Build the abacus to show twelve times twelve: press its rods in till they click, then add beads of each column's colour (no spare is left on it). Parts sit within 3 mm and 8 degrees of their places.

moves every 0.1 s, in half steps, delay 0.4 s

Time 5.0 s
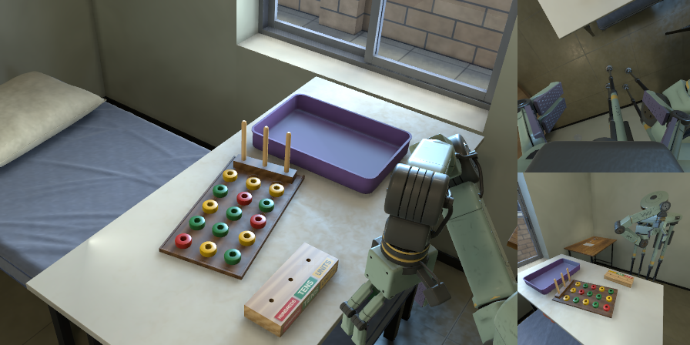C537 R552685402500600500586500551120e587666474

hold
B502499500
B509495500
B518489500
B528483500
B536479501
B543475501
B548471501
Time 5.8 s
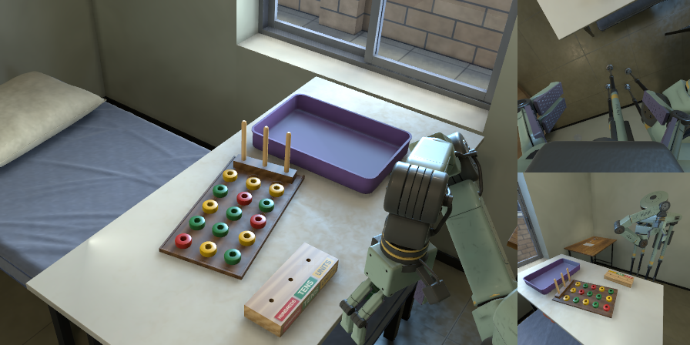C537 R551685404500600500586500551120e587666475

B553468500
B557466500
B558465501
B559465501
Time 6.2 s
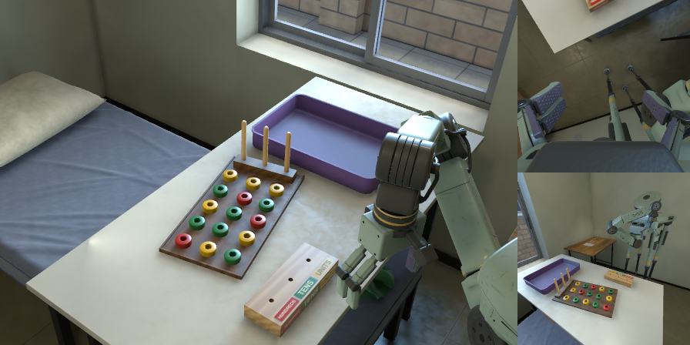C537 R551685423500600500586500551120e587666492

B559465501
B555468500
B551470501
B548472501
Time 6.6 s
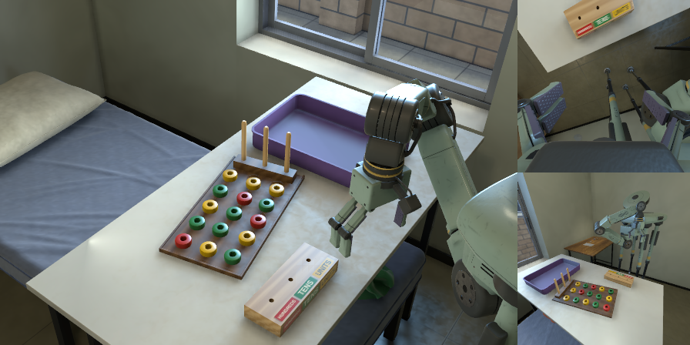C537 R551685451500600500586500551120e587666519

B540476500
B534480500
B526485500
B516490500
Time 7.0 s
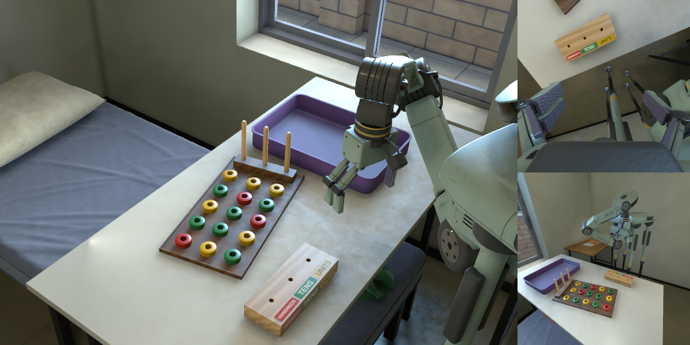C537 R551685478500600500586500551120e587666547

B508495500
hold
hold
hold
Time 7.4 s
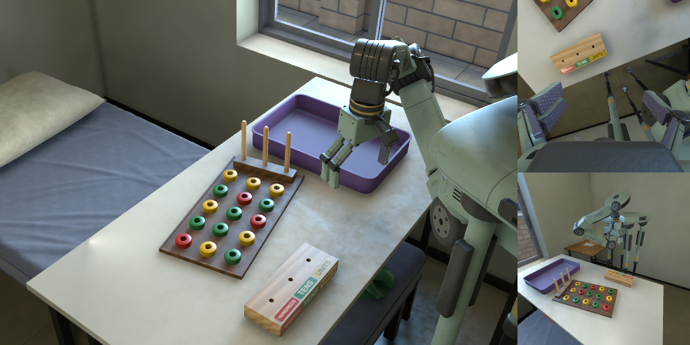C537 R551685494500600500586500551120e587666565

hold
R493506522500498500460
R487514546500494500460e512532522
R479522572500490500460e537534531
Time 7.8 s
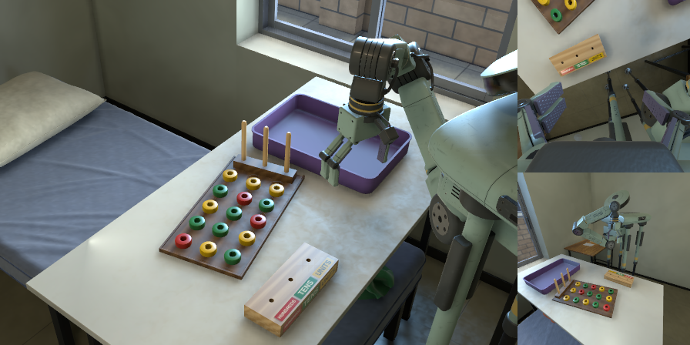C537 R551685495500600500586500551120e587666567

R474526588500490500460e559528531
R471528596500488500460e566524527
R471528596502488501460e559522519
R470526597502488501460e551522517
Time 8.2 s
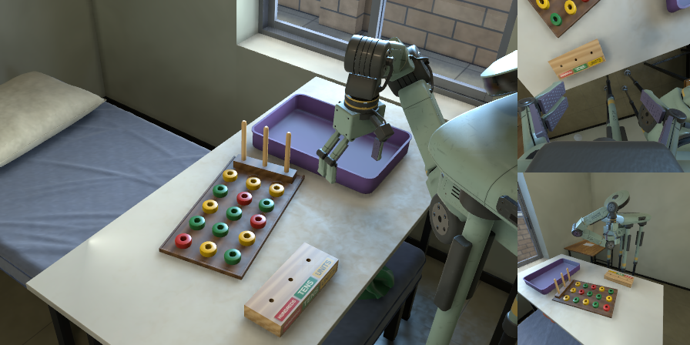C537 R549687501500600500584500554111e588669569

R470528600502488501460e547518512
R470528597502488501462e552502505
R471528596502488501500e553488496
R471526596502488501500e543484492
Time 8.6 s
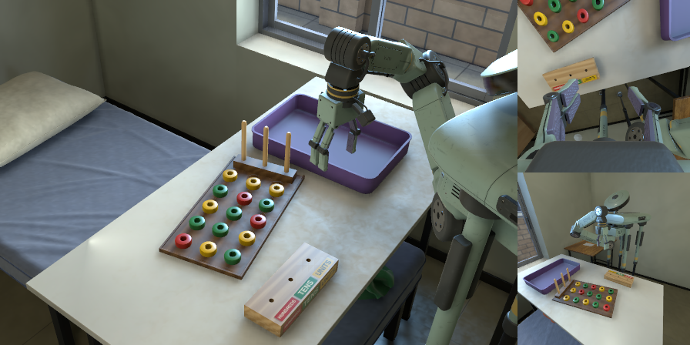C537 R543693522500600499579500561076e600675575

R469528599502488501500e529492495
R469528599502488501500e508510505
R469528599502488501500e504510505
R468528596501486503500e500500500
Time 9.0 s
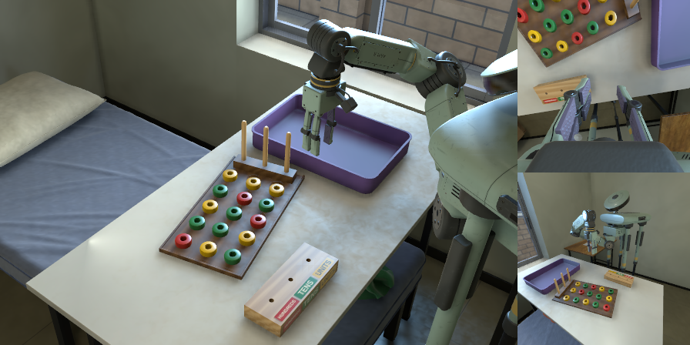C537 R537699542501600499573500568040e610676576

R470526597503486502500
R471526596503488502500
R472526591502488501500
R475522575502490501500
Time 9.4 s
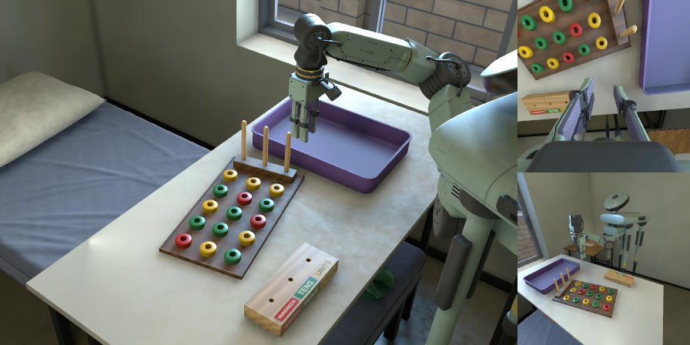C537 R531705563501600499567500574033e613677577

R482514550503494502500
R489508528
hold
hold
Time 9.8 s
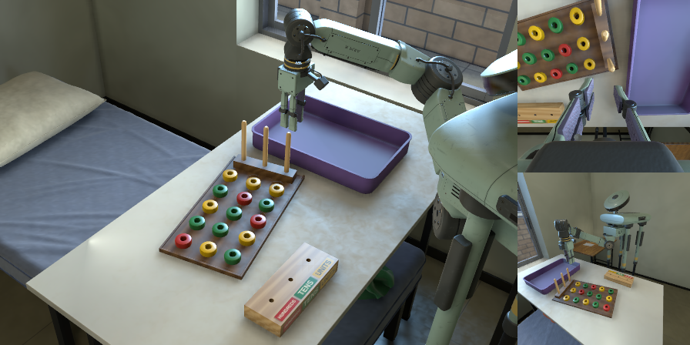C537 R525710581501600499560501580033e610681578

hold
hold
hold
hold
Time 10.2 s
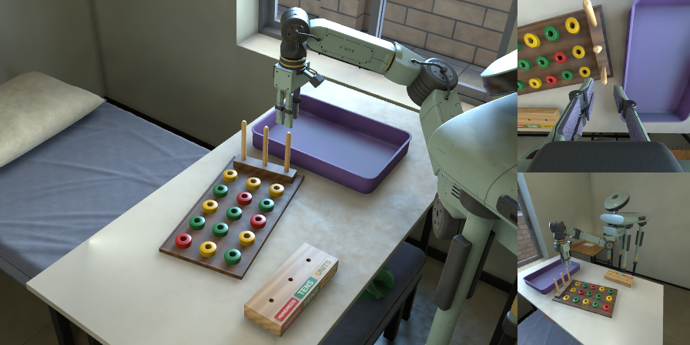C537 R523713588500600500558500581033e607682579

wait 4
R500526500
R501556503
R501582503e517534511
R501594503e520518506
R502600501e520520506
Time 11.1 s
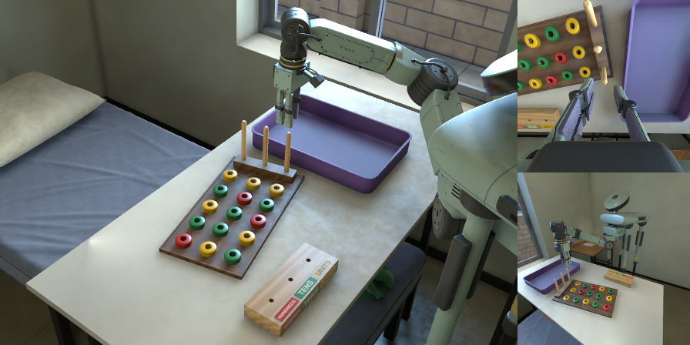C537 R523713588500600500558500581033e607682579

R503598499e513532509
R500584500
R500560500
R500530500
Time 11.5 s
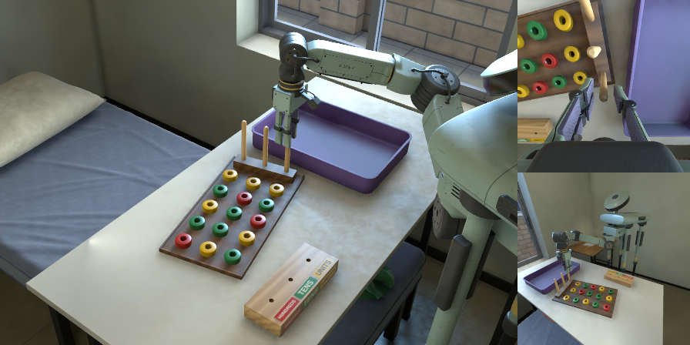C537 R523731589500600500558500581033e611687580

R500510500
hold
hold
R500498500498500499466
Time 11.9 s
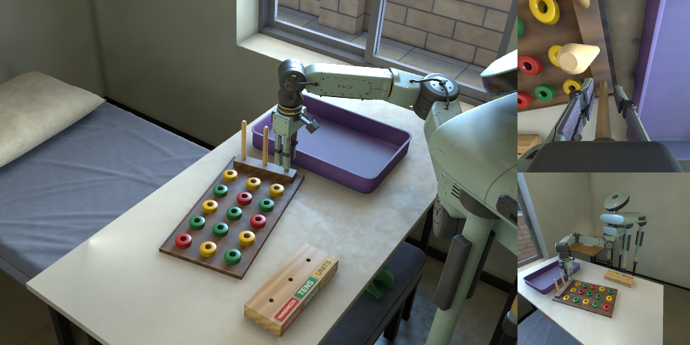C537 R523747588500600500558500581033e613694582

hold
hold
R500500500
hold
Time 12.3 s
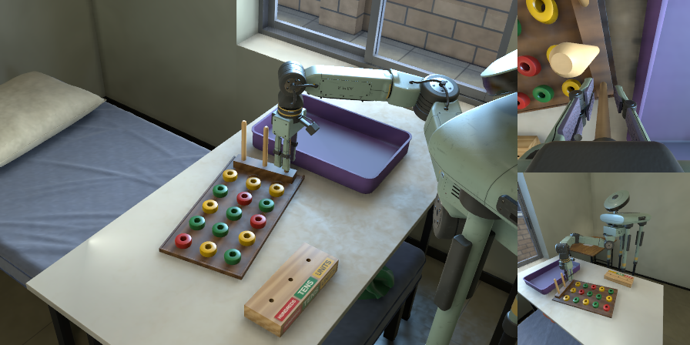C537 R523747588500600500558500581033e613695582

hold
hold
hold
R500496500
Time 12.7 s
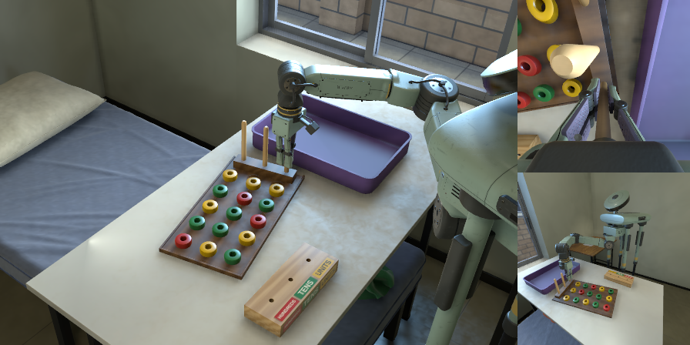C537 R523747588500600499558500581012e613695582

R500474500
R501450498
R506436494
R514432485
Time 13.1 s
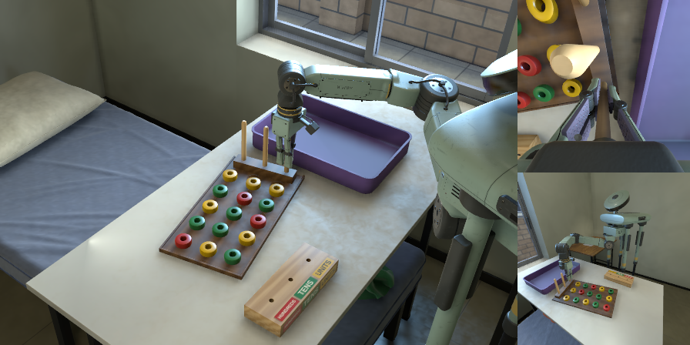C537 R523747588500600499558500581011e613695582

R536452459
R554476432
R550492409500498500500
R530498395
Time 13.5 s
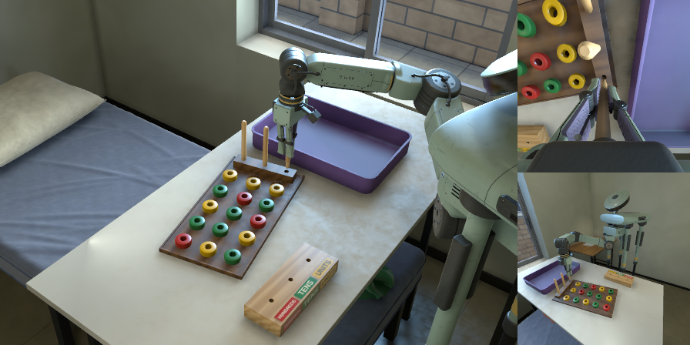C537 R524736588500600500558500581011e613690581

R511502388
R501502388
R498502386
R496502385e464474493
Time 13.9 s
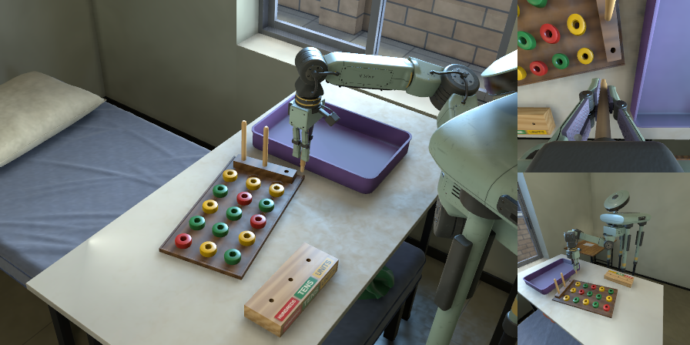C537 R533731572499600501558500582011e622686579

R495502382
R497502381
R495502382e428502501
R495502387e420506498
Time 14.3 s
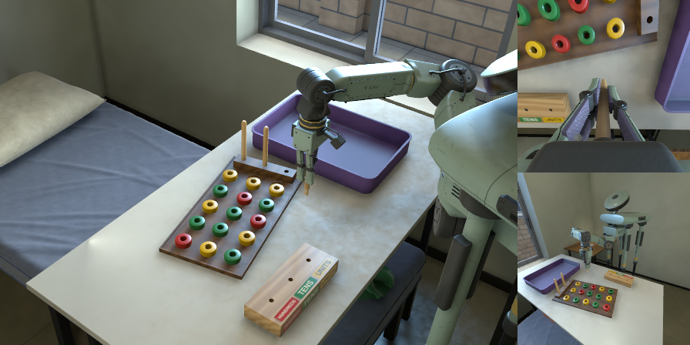C537 R534731548500600501558499582011e619683579

R495504387e410506491
R497506391e406508487
R498518422e431508488
R500530457e461508494
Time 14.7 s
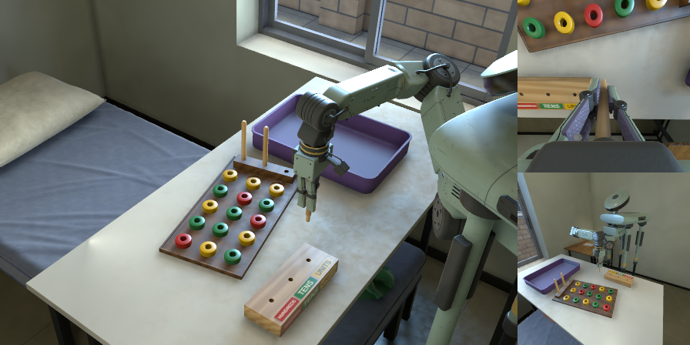C537 R533731523500600501558500582011e607678577

R500524481
R499508494
hold
R500500500
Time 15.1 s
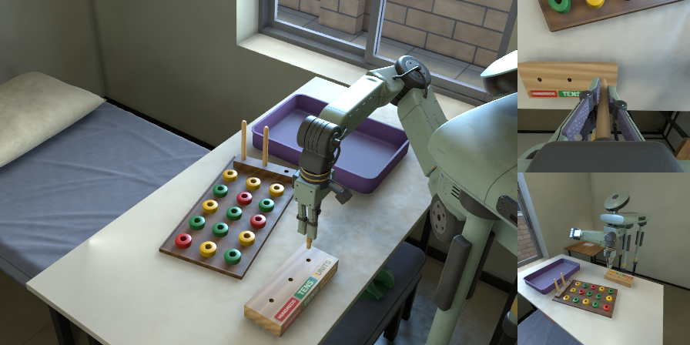C537 R532734504500600501558499582011e589679575

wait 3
R500502500
R501506498
R502508497
R503510495
R502510497
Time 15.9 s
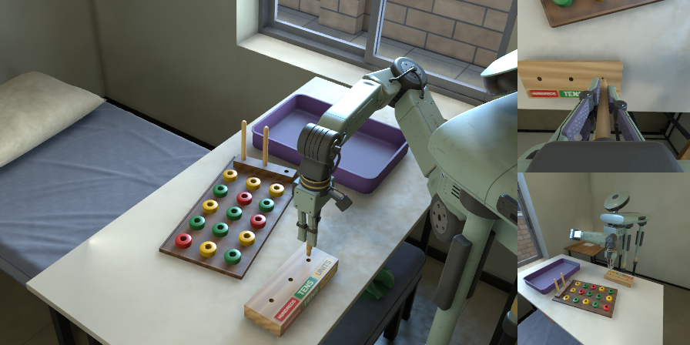C537 R532736503500600500558500582011e587680575

R501510498
R500510500
R500510500
R500510500
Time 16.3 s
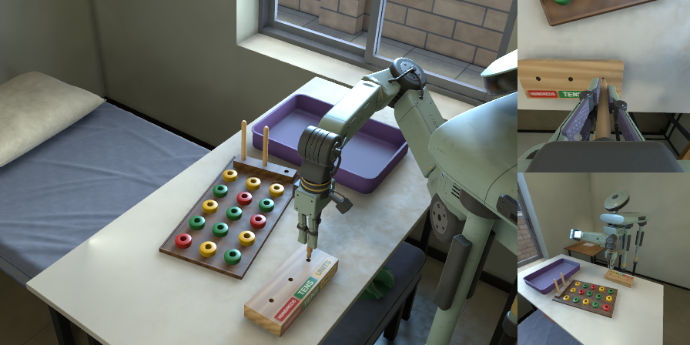C537 R533738502500600500558500582011e587680575

R500512500
R500512500
R500512500
R500510500
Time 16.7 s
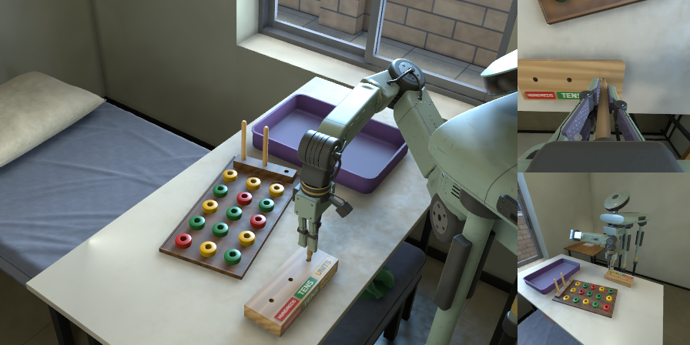C537 R533740502500600500558500582011e587681575

R500510500
R500510500
R500512500
R502512501
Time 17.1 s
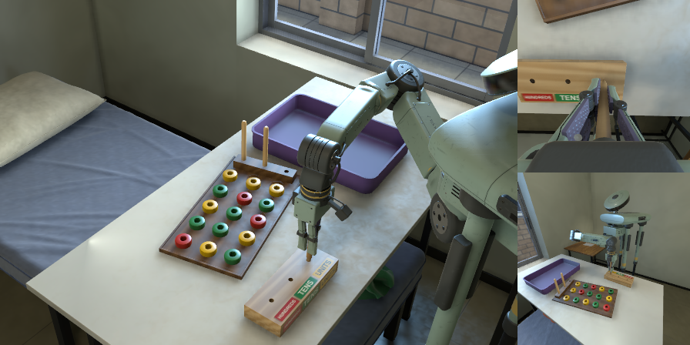C537 R533743502500600500558500582011e586682575

R502512501
R500516500
R500500500500500500500
R500500500500500500500
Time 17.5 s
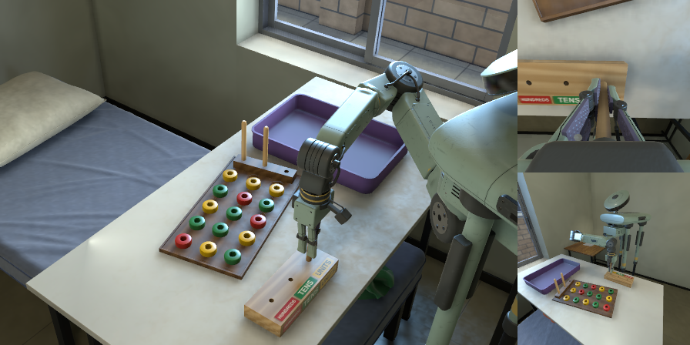C537 R533745502500600500558500582011e586683575

hold
hold
hold
hold
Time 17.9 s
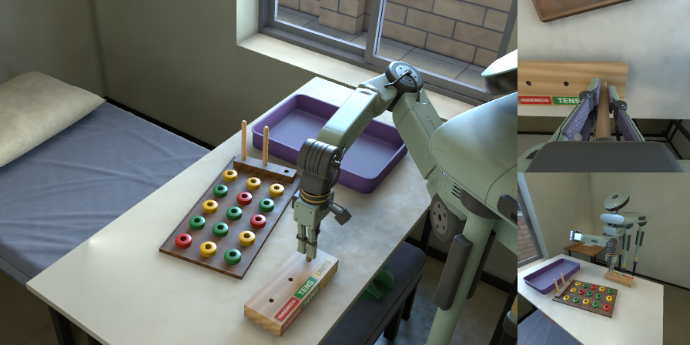C537 R533745502500600500558501582011e586683575

R501498498
R501496498
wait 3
R500498500500500500523
hold
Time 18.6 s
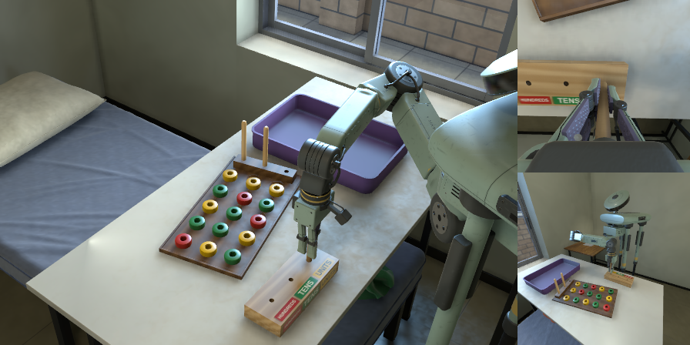C537 R533745502500600500558500582011e586683575

hold
hold
hold
hold
R492490505
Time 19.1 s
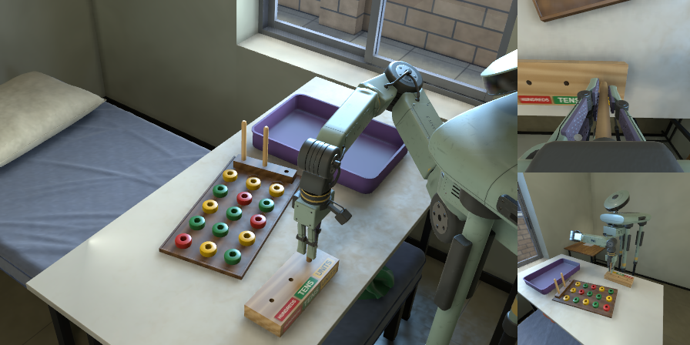C537 R533744502500600500558500582019e586683575

R479474515
R465456532
R454444549
R455448569
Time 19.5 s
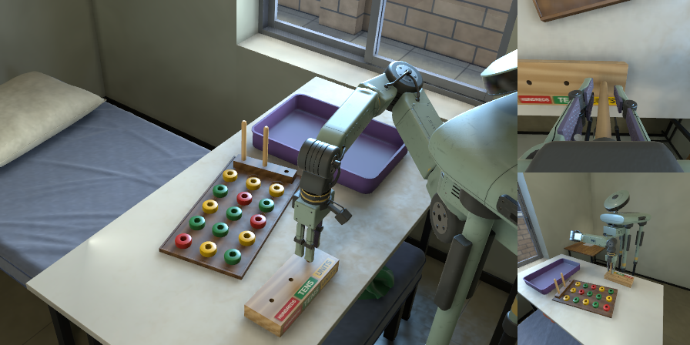C537 R533744502500600500558500582034e586683575

R465464590
R477476602
R483482603
R482482605
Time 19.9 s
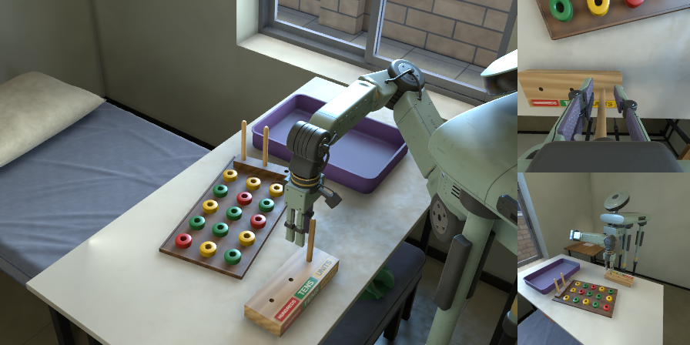C537 R528738506500600500558500582034e587681575

R479482608
R481482607
R481482602
R481482602
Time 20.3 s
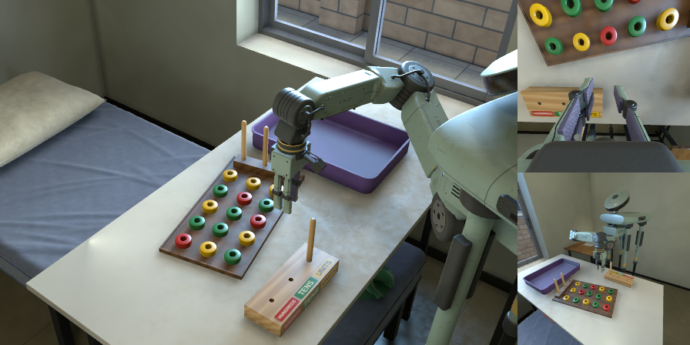C537 R521730525500600499558501582034e594684578

R482482605
R480482604
R479482606
R480482604
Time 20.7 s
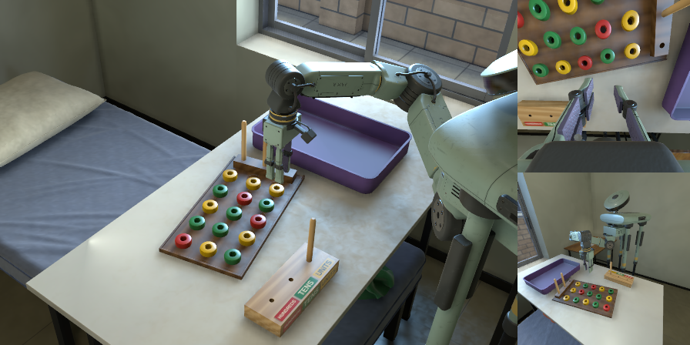C537 R516725551500600499558501582034e599687579

R481482602
R482484593
R486488569
R490492541
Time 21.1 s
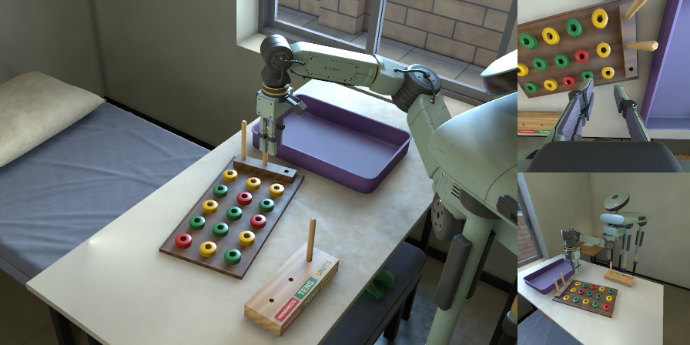C537 R512721574500600499558501582034e598687579

R495496516
R498500503
hold
hold
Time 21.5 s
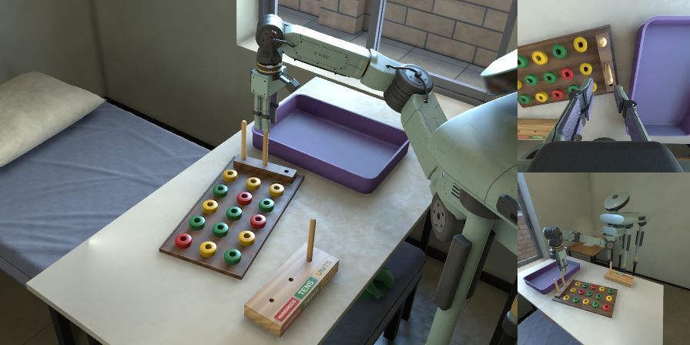C537 R509718593500600499558501582034e593686578

hold
R500522500
R502546501
R501568503
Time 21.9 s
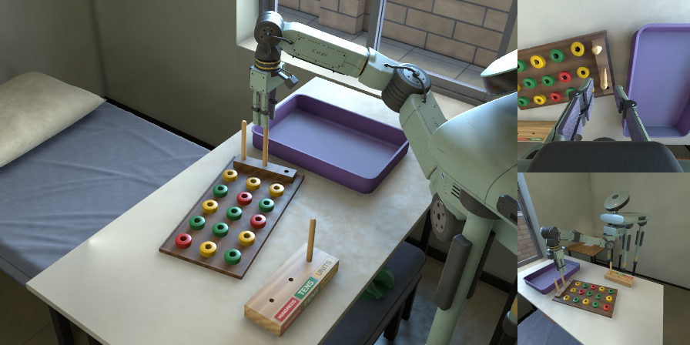C537 R508718595500600500558500582034e592686578

R500580500
R498588499
R500586500
R502570501
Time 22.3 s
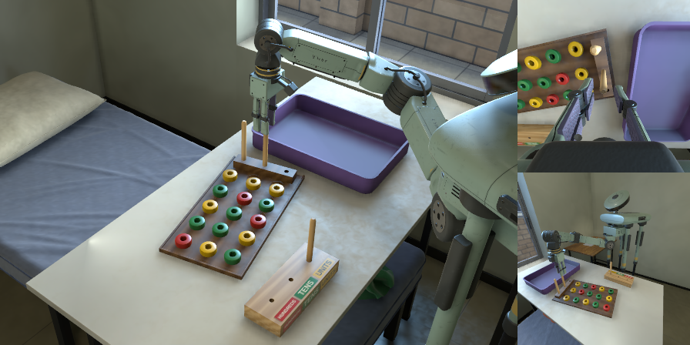C537 R508724595500600500558500582034e593688579

R500548500
R501524498
hold
R500500500
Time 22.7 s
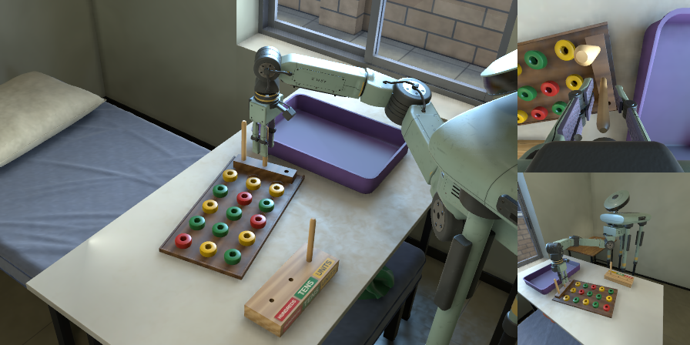C537 R508741595500600500558500582034e596697581

hold
hold
hold
hold
hold
